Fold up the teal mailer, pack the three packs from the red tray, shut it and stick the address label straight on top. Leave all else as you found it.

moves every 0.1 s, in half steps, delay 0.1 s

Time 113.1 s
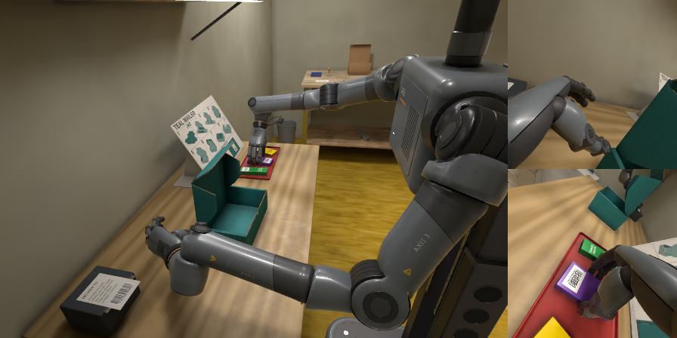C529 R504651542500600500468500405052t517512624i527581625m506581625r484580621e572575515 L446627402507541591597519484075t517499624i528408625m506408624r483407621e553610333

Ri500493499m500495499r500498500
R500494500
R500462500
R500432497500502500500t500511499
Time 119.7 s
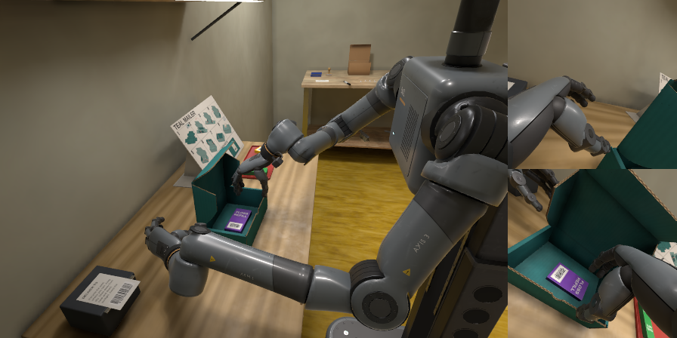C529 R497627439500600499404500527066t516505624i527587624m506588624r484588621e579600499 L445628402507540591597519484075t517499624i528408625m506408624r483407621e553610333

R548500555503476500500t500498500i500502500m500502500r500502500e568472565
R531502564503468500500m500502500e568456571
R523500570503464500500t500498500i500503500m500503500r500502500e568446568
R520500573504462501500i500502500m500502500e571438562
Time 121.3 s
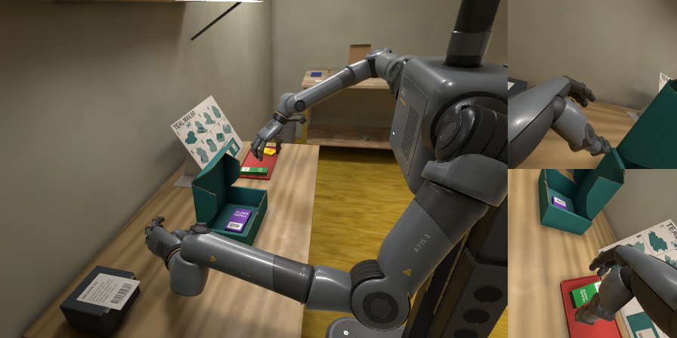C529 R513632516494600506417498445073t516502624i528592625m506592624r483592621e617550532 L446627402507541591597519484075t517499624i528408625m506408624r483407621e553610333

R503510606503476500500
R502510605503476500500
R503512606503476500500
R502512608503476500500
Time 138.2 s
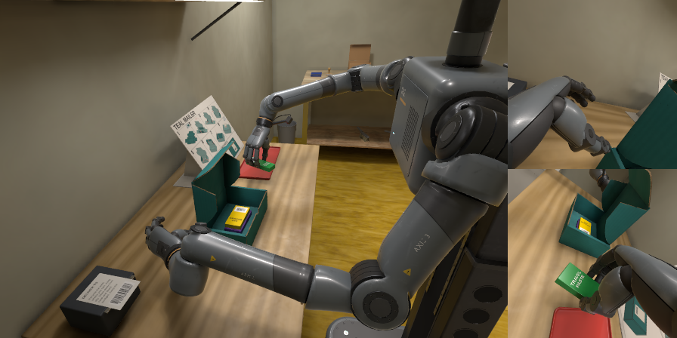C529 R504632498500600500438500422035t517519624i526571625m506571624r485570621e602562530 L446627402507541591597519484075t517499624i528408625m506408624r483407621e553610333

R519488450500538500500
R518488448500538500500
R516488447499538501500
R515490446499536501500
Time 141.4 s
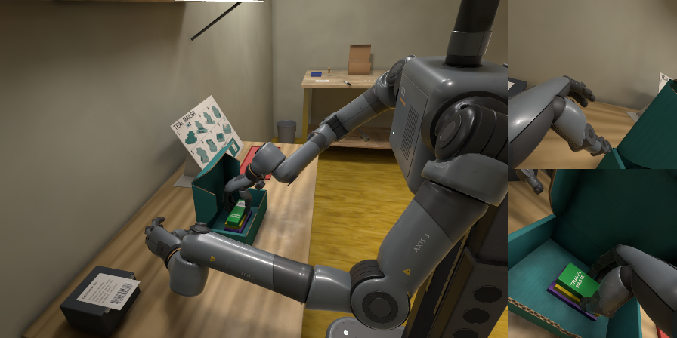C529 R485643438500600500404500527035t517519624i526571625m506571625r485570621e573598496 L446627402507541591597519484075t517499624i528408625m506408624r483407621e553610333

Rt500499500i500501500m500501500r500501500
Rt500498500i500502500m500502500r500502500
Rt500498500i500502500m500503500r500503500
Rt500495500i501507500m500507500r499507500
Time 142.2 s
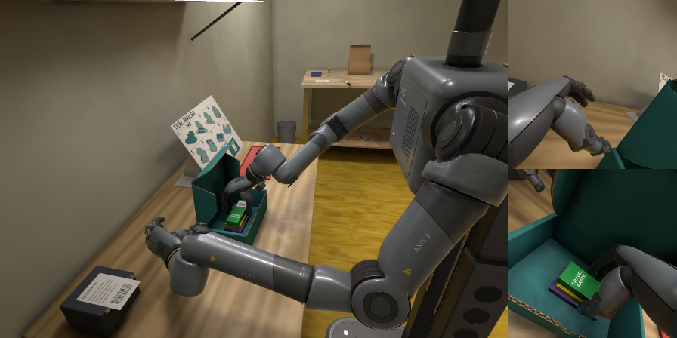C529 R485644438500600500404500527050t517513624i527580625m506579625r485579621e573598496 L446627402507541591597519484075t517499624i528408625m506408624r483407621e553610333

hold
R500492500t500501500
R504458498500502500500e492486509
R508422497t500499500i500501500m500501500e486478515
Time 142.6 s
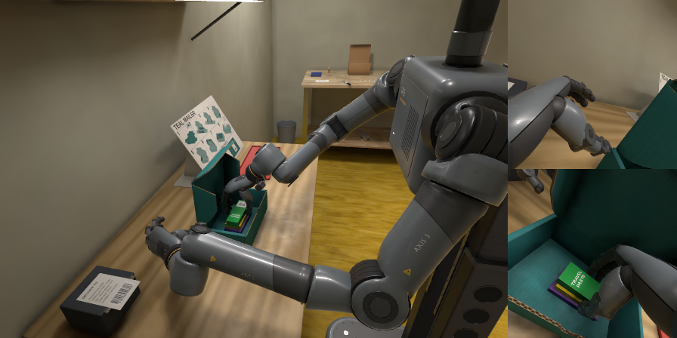C529 R485643438500600500404500527051t517513624i527580625m506580625r484581621e573598496 L446627402507541591597519484075t517499624i528408625m506408624r483407621e553610333

R521416492500500500500t500499500
R538426483t500498500i500502500m500502500r500502500
R554430477m500502500
R561436472
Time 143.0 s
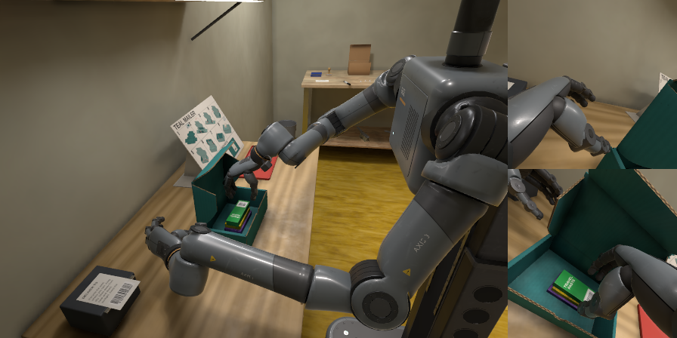C529 R491625435500600500404500528054t517512624i527582625m506582625r484582621e571595498 L446627402507541591597519484075t517499624i528408625m506408624r483407621e553610333

R542460481
hold
hold
hold
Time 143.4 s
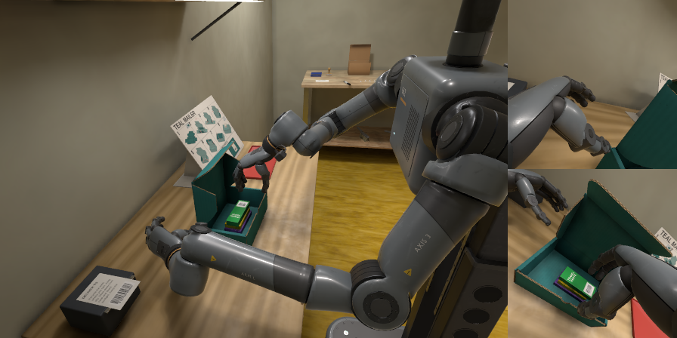C529 R498618432500600500404500528055t517511624i527582625m506583625r484583621e571595498 L446627402507541591597519484075t517499624i528408625m506408624r483407621e553610333

R498462476500498500500 L484512529500504500500t500503500i500497500m500497500r500498500
R498422455500496503500e449478470 L471526555500506500500r500497500
R495400458500496503500e443468467 L470530568500506500500t500504500i500496500m500496500r500496500
R493396475e448466471 L479528567499506501500
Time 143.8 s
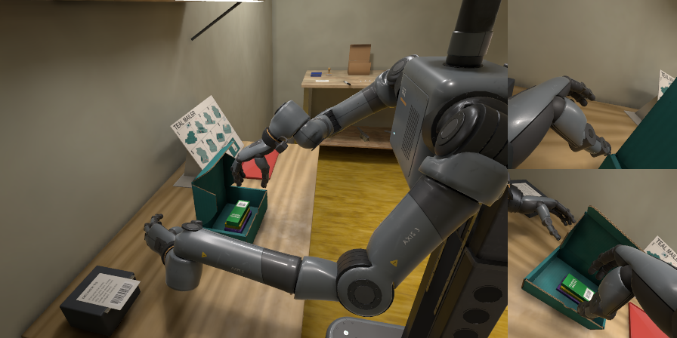C529 R498610427499600500403499526055t517511624i527582625m506583625r484583621e566593495 L443630407509540591597519482079t517501624i528406625m506405624r483406621e548608338

R495392487e452462472 L496520572499510501500t500504500i500496500m500496500r500496500
R494394495e453448484 L513516577500512500500
R484414499e458430505 L523512581500512500500t500504499i500496500m500495500r500495500
R469440504e467424518 L526512578497512500500t500502500m500497500r500497500
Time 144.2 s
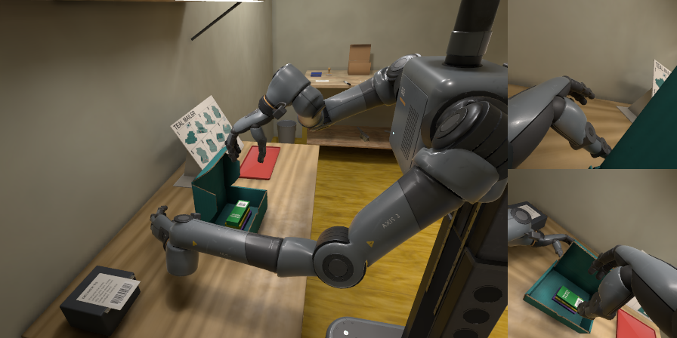C529 R496586424498600500403498525055t517511624i527582625m506583625r484583621e555584490 L442635425516540590595519474089t516506624i528401625m506401624r483401621e540603349

R448468512e477428522 L522508556497510500500t500503499i500498500m500497500r500498500
R427486517e484444515 L520504529r500499500
R409498522e486462501 L517502508e509510484
R402504521e485476489 L517500499e509508478
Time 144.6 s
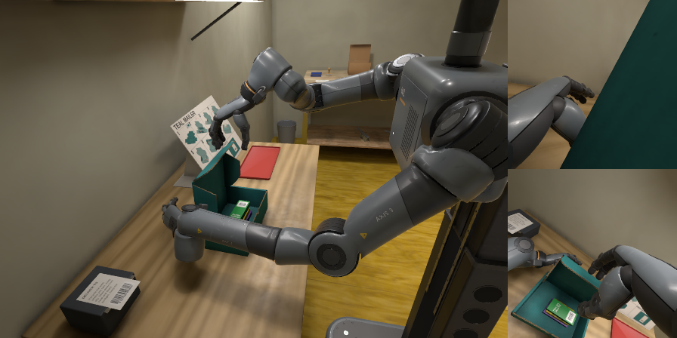C529 R485580426499600500403499526055t517511624i527582625m506583625r484583621e550569493 L446637435521541589593519469094t516508623i529398625m506398624r482398621e539603354

R407508521e485482484 L511500497t501501500e505504486
R423512519 Lt501501500e501502496
R452528513
R480542506 Lt500501500
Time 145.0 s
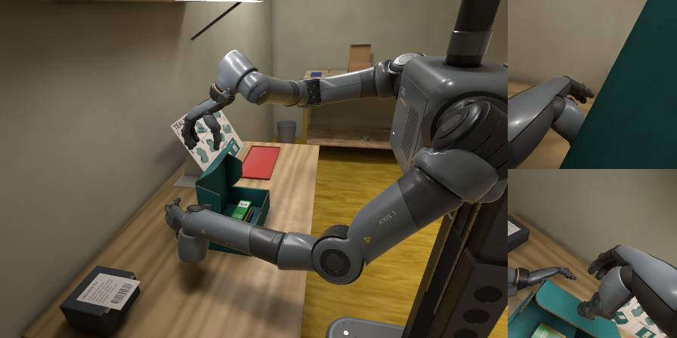C529 R465581430499600500403499526055t517511624i527582625m506583625r484583621e546564489 L448637435521541589593519469094t517508623i529398625m506397624r482398621e541604351

R501548501500498500500
R514546497498500496500
R536544490497500489500
R557544482496500480500
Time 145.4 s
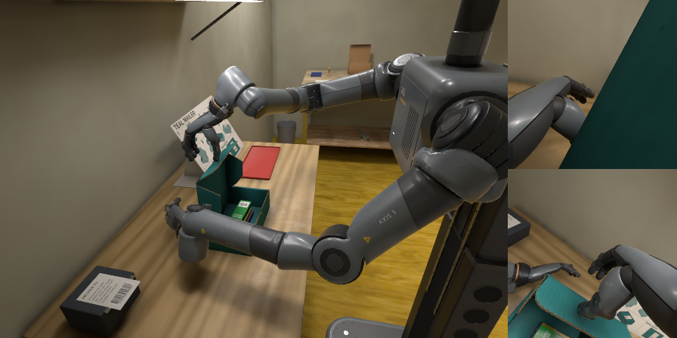C529 R466591430502600500403502526055t517511624i527582625m506583625r484583621e548568489 L448637435521541589593519469094t517508623i529398625m506397624r482398621e541604351

R564550480496500478500
R564554480496500480500
R561558480497500492500e523534513
R556558484502500504500t501498500e528534520
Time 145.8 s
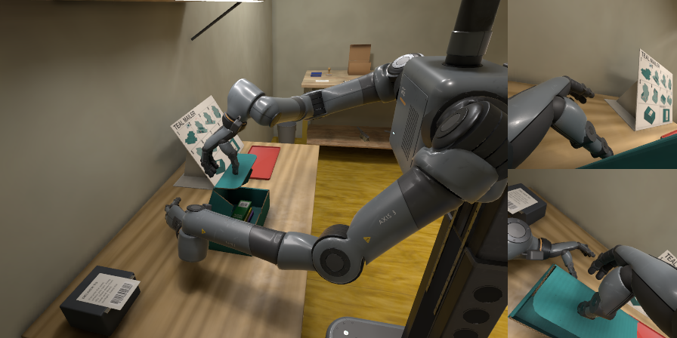C529 R480602426516599497405516525055t516511624i527582625m506583625r484583621e551575490 L448637435521541589593519469095t517509623i529398625m506397624r482398621e541604351

R548550487505500521500e532532524
R538540491508500532500
R521536495507500537500
R506536500507500534500t501501500e530532511
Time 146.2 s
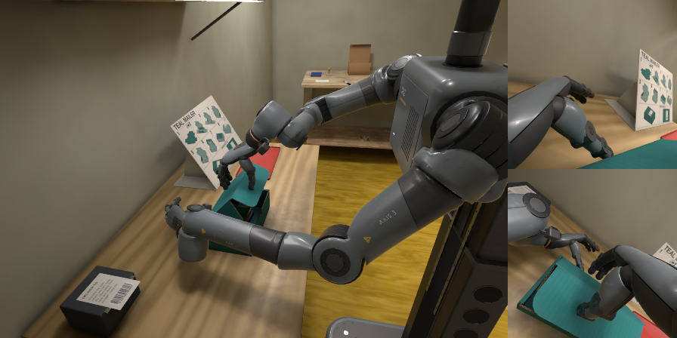C529 R489611424499600500403499525058t517508624i527582625m506583625r484583621e557581495 L449637435521541589593519469094t517508623i529398625m506397624r482398621e541604351

R489532503505500524500t501503500e521526503
R473530508503500511500
R462526511500500500500t501506500
R462520511500500492500t501507500 Lt501503499
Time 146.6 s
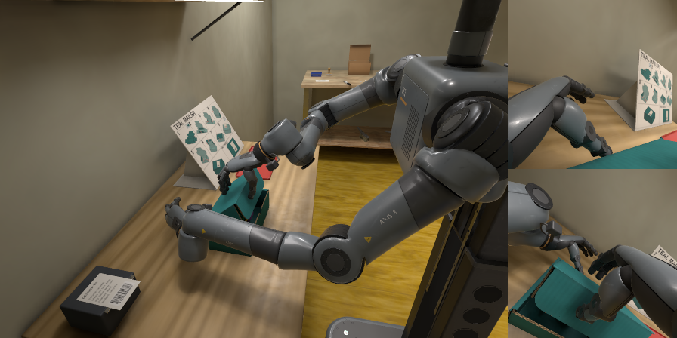C529 R487617424486599503404485525060t517505623i527582625m506583625r484583621e561586496 L449637435521541589593519469092t516507624i529398625m506397624r482398621e541604351

R472512510498500493500t501510500 Lt501505499
Rt500513500 Lt502510497
R490506507501502501500t500515500 Lt502513497
Rt500516500 Lt502516496
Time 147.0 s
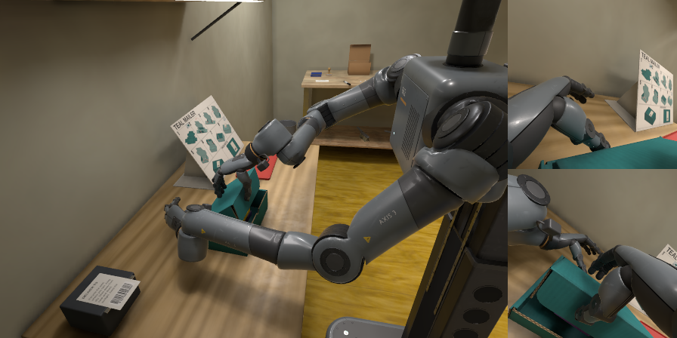C529 R483619425491600501403491524063t517503623i527582625m506583625r484583621e560586495 L448636435521541589593519469085t516499625i529398625m506397624r482398621e541604351

R490504507t500517500 L503502500501502499500t503517495
Rt501519500 Lt503519494
Rt501520500 Lt503521494
Rt501522500 Lt503521493
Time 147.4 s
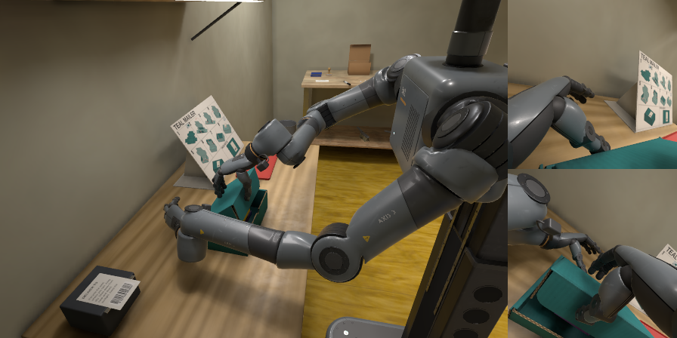C529 R483619425491600501403491525063t516503623i527582625m506583625r484583621e560586495 L448636435521540589593520469087t516501625i529398625m506397624r482398621e540604352

Rt501523500 Lt504521493
R496512507505502513500t501525499 Lt504522492
R502524507508502524500t503527499 Lt505521492
R507534504510502534500t503529499 Lt506520493
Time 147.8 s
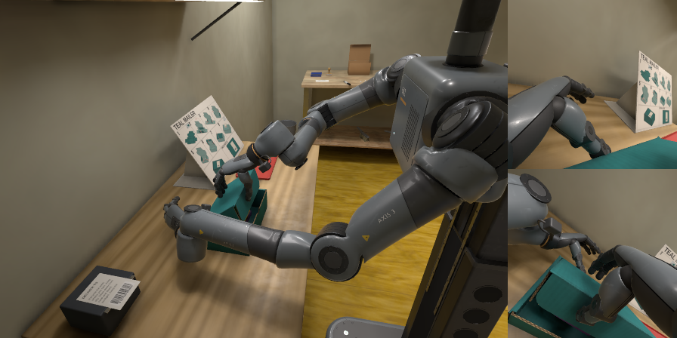C529 R484620425487599502404487525064t515502623i527582625m506583625r484583621e560586495 L448636435521540589593520469091t515505623i529398625m506397624r482398621e540603352

R507536504511502538500t504531498
R504536504511500538500t504533498 Lt507519494
R502536504511500538500t505534497e514514502 Lt507518494
R499528504508502521500t505535497 Lt508518494
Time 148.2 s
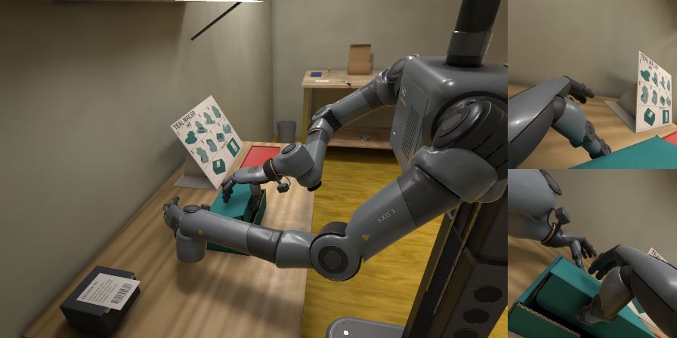C529 R488626424465593508409464523063t515503623i527582625m506583625r484583621e565591496 L447636435521541589593521469090t515504624i529398625m506397624r482398621e540603352

R495518506500502494500t506535496 Lt508519494
R490510507493502475500t506533496
R492506506492502471500t506531495 L510504504t508518495
R492502506492502471500t506529495e489490498 Lt509518495
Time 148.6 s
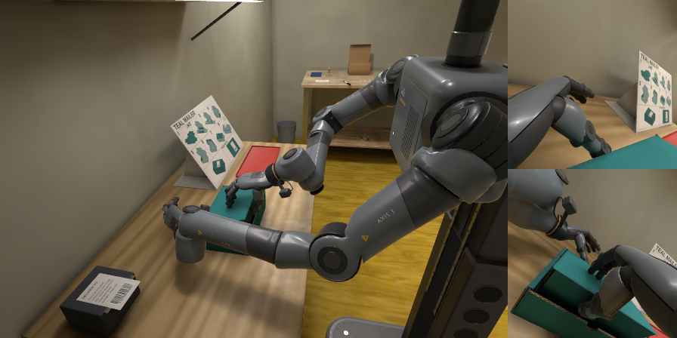C529 R490630423474596506407473524054t516512623i527582625m506584625r484583621e566592496 L447636435521541589593521468089t516503624i529398625m506397624r482398621e540603352

R493508505490500466500t506527495e486488495
R492516506489500462500t505525495m500496501e486490492
R490520505488502459500t504523496 Lt509520493
R490524505488502457500t503523496i500497500m500494502 Lt509521493
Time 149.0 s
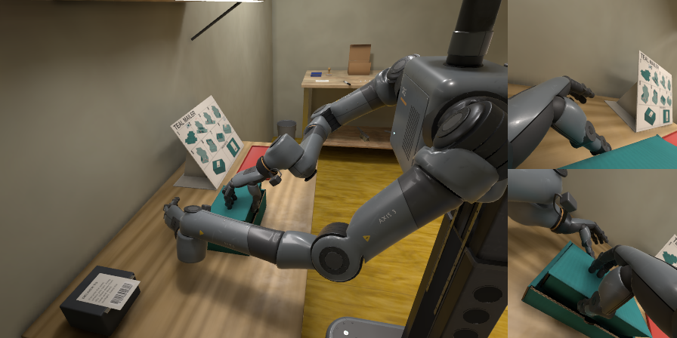C529 R491629423494600501403494525055t518514624i527585625m506587623r484583621e564590496 L448636434521541589593521469088t516502625i529398625m506397624r482398621e540603352

R493534505488500454500t503523495i500496500m500493502
R493538505490500461500t502524495 Lt509520494
Rt501519496m500494502
Rt497486502m500499501 Lt502507497
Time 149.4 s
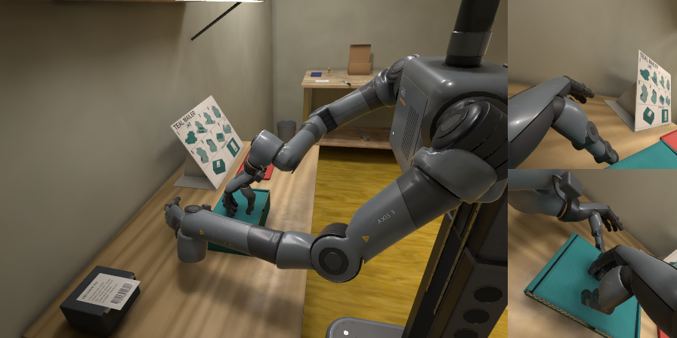C529 R490633423517598494405518525029t521533620i526579624m506579625r484583621e562590493 L448637435522540589593520468096t523515621i529398625m506397624r482398621e540604352

Rt496478504i500504501m500502501 Lt501505498
Rt497480502i500505500m500504500 Lt500502499
Ri500505500m500505500 Lt499500499
Rt499496500i501506500m500505500 Lt498499500
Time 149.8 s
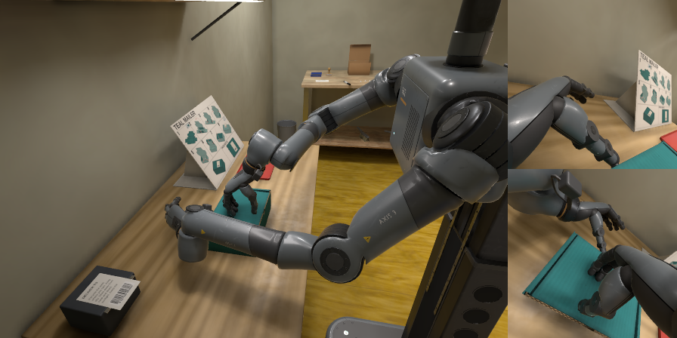C529 R491633423519598494405520524049t517513623i527579624m506579625r484583621e561589492 L448636435521541589593520469096t523516621i529398625m506397624r482398621e540604352

Rm500505500 Lt497498500
Ri501507500m500506500 Lt496497501
R497494503 L494494489t496495502
R493460505500496500500i501507500 L484472458t497495502
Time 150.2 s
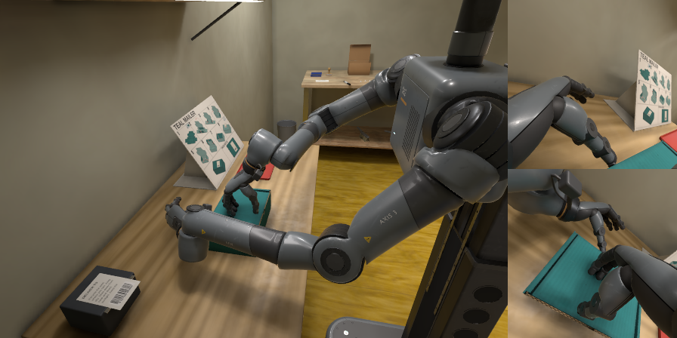C529 R491633423519598494405520524055t517511624i527581624m506583624r484583621e561589492 L449636435522541589593519468096t520514621i529398625m506397624r482398621e541604351

R489432506499490501500t500501500i500501500m500500501r500499500 L476452429
R483440509499478501500i500497500m500497500 L474440416
R479466514499468504500t500502500i500495500m500496500r500498500e495472523 L478440415499498501500t499498500i500501500m500502500r500501500
R474484517497464506500t500506499m500499499 L478446415496494507500
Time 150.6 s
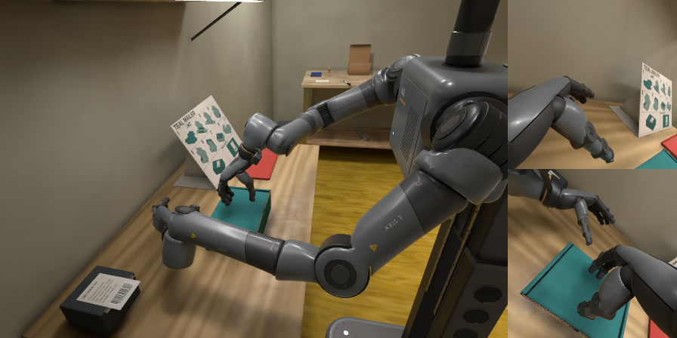C529 R488622425519598495403519513056t517511624i527584624m506583625r484582621e559586494 L444626420521541589593519469095t517509623i529398625m506397624r482398621e540603343

R474494519497464506500t501500500i500499500m500499500 L481456417492490514500t500496500i500504500m500504500r500504500
R474498519497464506500t500503500i500497500m500498500r500499500 L488468427488486519500t500493502i500503501m500502501
R474498517497464506500t501510499i499493500m500495500r500498500 L497480438485482522500t500498500i500500499m500501500r500502500
R474498517497464506500t500501500i500497500m500497500 L502490445484482526500t500497500i500504500m500504500r500504500
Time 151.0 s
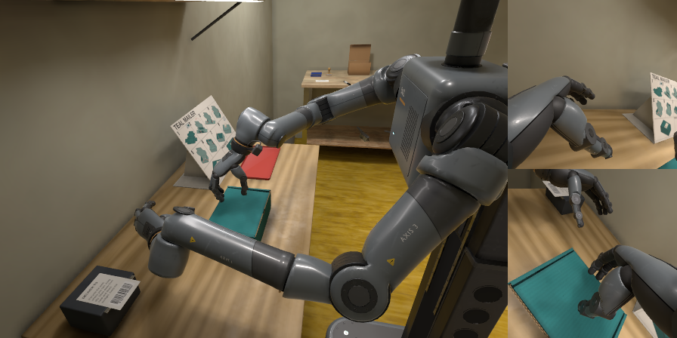C529 R482621429516599498402515486049t517515623i527581624m506581625r484581621e560582499 L440618403509549587593527475086t517504624i528401625m506401625r483401621e543603332

R475500518496462504500t500505500i500496500m500498500r500498500 L504494455484482526500t500491501i500505501m500503500r500505500
R475502518497464503500t499496501i500501500 L504496457485482525500t500501500i500501500m500501500r500501500
R474500519497464506500t500498500i500500501m500499500r500498500 L504498457485482525500t500497499i500503499m500505500r500504500
R474498517497462506500m500499500 L504498457484480526500t500500499i500501499r500505500e539512476
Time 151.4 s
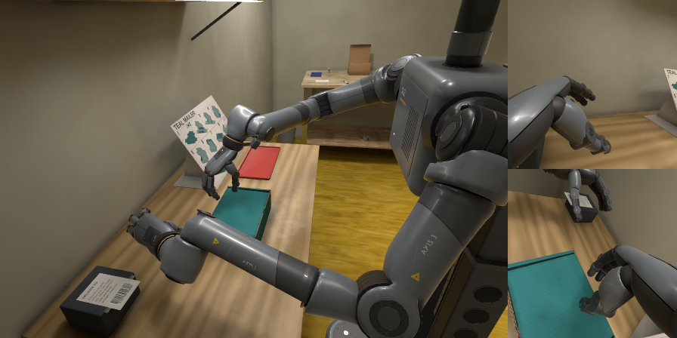C529 R477621432513599500409512460043t517518624i526577624m506578625r485579621e560579502 L440617393487559580589542484080t517500624i528405625m506403625r483404621e552606325

R475498518497462506500t500501500i500499500r500498500 L504498457484480526500t500495500i500504500m500505500
R477500517497464506500t500506500i500497499m500499500 L504498460485482525500t500495500i499506500m500505500r500505500
R475502518499464504500t500502500m500498500r500498500 L504498460484482523500m500505500r500505500
R474500519497462503500t500505500i500496500 L504498460483482525500t500497500i500504500m500505500r500505500
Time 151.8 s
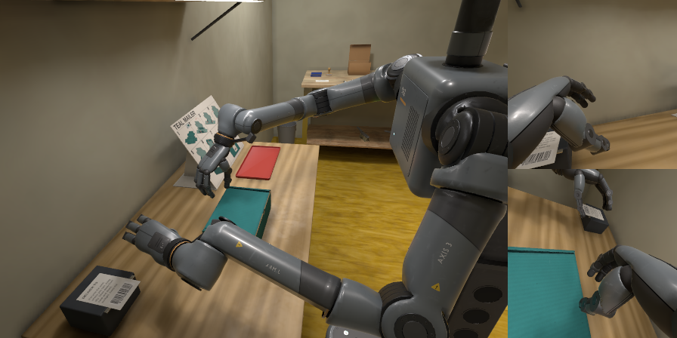C529 R471621436508600501423507436040t517520623i526575625m506577625r485577621e559576502 L440617383465563569582557490068t517495624i527411625m506410625r484411621e560609321

R474500519496462504500t500499500i500500501 L504500457484482526500t500496500i500505500m500505500r500505500
R477500517497464506500t500502500i500499500m500499500r500498500 L504502457484482526500i500505500m500505500r500505500
R477498517497464506500t500507499i500496499m500497500r500498500 L503500459484480526500t500493500i500505500m500505500r500505500
R475500518499462504500t500499500i500499500 L504500460485480525500t500496500i500505500m500505500r500505500
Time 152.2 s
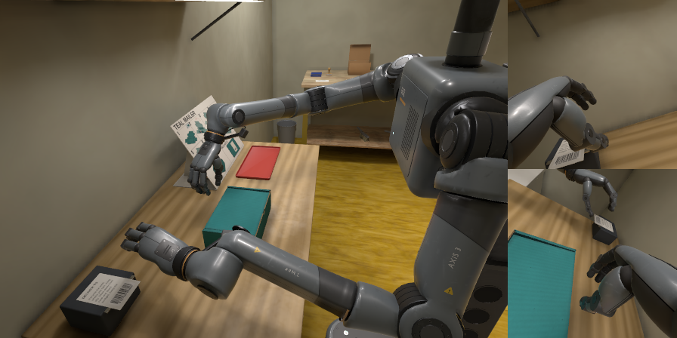C529 R465621440505600501443504418036t517521623i526574625m506575624r485575621e556573499 L440616373444562555571570493058t517491624i527417625m506417625r484417621e569614323

R474500519497462506500t500503500i500497500m500499500r500498500 L504500460484482523500t500496500i500505500m500505500r500505500
R474500519497462506500t500497500i500501500m500499500 L501502460483482525500t499497500i500505500m500505500r500505500
R478500515499468504500 L501504460484480526500t499496500i500505500m500505500r500505500
R488498508500482503500t500498500i500501500 L504510457484480526500t500496500i500505500m500505500r500505500
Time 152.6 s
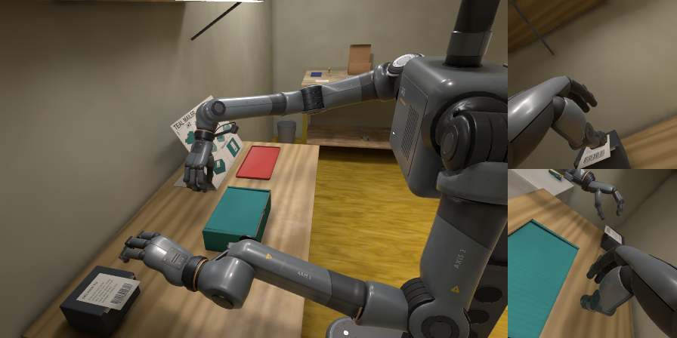C529 R459621444501600500468500405032t517523623i526571624m506573624r485573621e550571492 L440616364426556538558581493047t517486624i526422625m506423625r485423621e575617329

L507518460485482525500t500496500i500505500m500505500r500505500
L510530466487486520500t500496500i500505500m500504500
R501500501500500500500 L512546475491488516500t500495500
R500502500 L515570484t500495500
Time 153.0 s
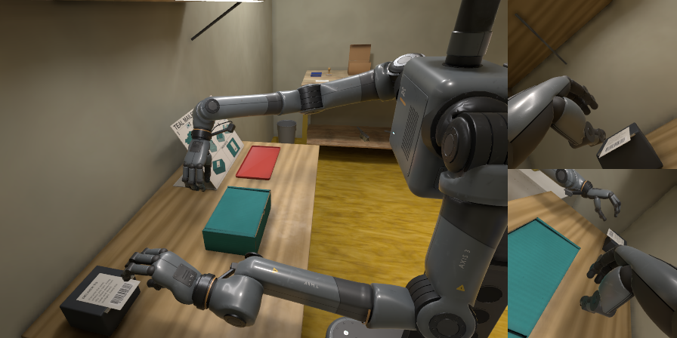C529 R459621445500600500472500404034t517522623i526572624m506572624r485573621e548569489 L441621355414545523544589490036t517481624i526429625m506428625r485429621e580619332

L515576492499498501500t501490498i500506499m500503499
L510544495t500498500i500499500m500501500
L504512498i500499500
L500500500m500499501
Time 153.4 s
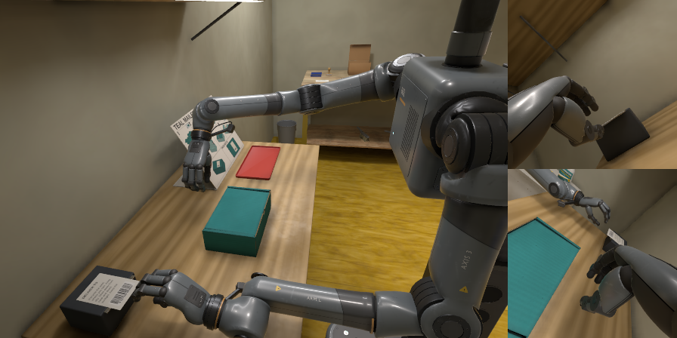C529 R458621444500600500473500404034t517522623i526572624m506572624r485573621e548569489 L444632354412544521543590490028t517475623i526431624m506430624r485429621e582619331

Li500499500m500499500
hold
Lt500499500i500501500m500501500r500501500
L482506502i500501500
L458514507t500498500
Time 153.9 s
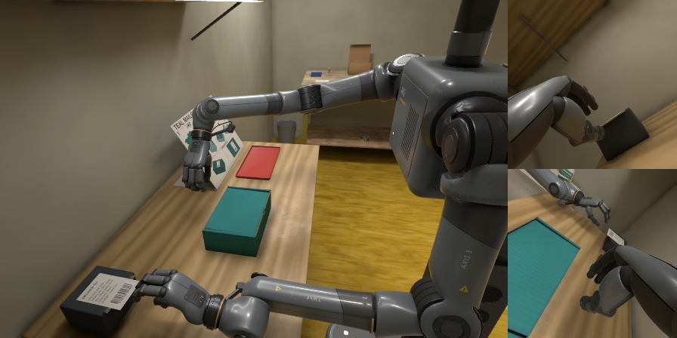C529 R458621445500600500473500404034t517522623i526572624m506572624r485573621e548569489 L444633354413544521543590490031t517477624i526430625m506430625r485429621e582619331

L442518512t500497499r500502500
L440520512t500499500m500501500
L451514512i500502500r500504500
L466504507t500497500
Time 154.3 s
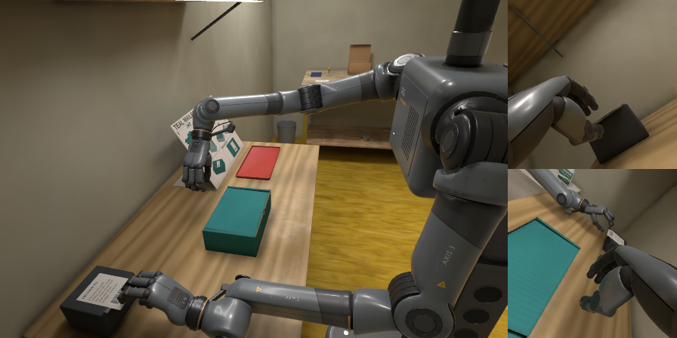C529 R459621445500600500473500404034t517522623i526572624m506572624r485573621e548569489 L434636355413544521543590490027t517474623i526430624m506431625r485431621e570617332

L482500505t501492498i500504499m500502499
Lt500498500i500502500m500503500
Lt500499500m500501500
Lt499503501i500498501
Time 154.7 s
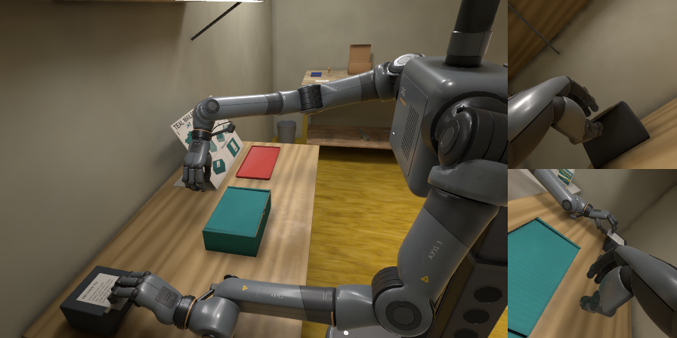C529 R459621445500600500473500404034t517522623i526572624m506572624r485573621e548569489 L428637357413544521543590490020t517470623i525434624m506433624r486434621e564615334

Lt500497500i500504500m500505500r500505500
Lm500505500
Lt500496500i500505500m500505500r500505500
Lt500497500i500504500m500505500r500505500
Lt500497500i500505500m500505500r500505500
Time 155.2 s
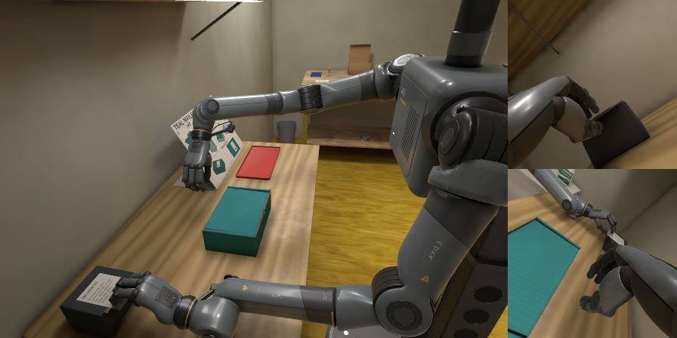C529 R458621445500600500473500404034t517522623i526572624m506572624r485573621e548569489 L428637357413544521543590490014t517468623i525437625m506438625r486439621e564616334

Lt500497500i500505500m500505500r500505500
Lt500496500i500505500m500505500r500505500
Li500505500m500503500r500505500
Lt500496500i499506499m500500499
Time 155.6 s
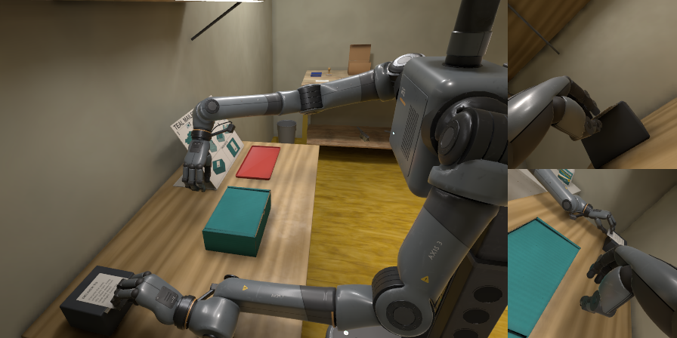C529 R458621445500600500473500404034t517522623i526572624m506572624r485573621e548569489 L428637357413544521543590490005t517465623i524443625m506443625r487445621e564616334

Lt500496500i500500499m500499499r500501500
Lt500496500
Lt500498499i500502499r500502499
Lt500496498i500505499m500502499e497494486
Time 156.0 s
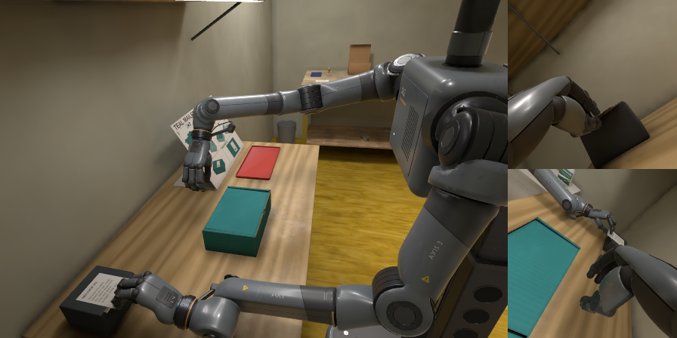C529 R459621445500600500473500404034t517522623i526572624m506572624r485573621e548569489 L428637357413544521543590490002t517461624i524443624m506443624r487446622e564616334

Lt500493497i499508498m500503499r500504498e493490472
Lt501490497m500503499e493486466
L500500497500500500500e490484464
Lr500502499e490482461
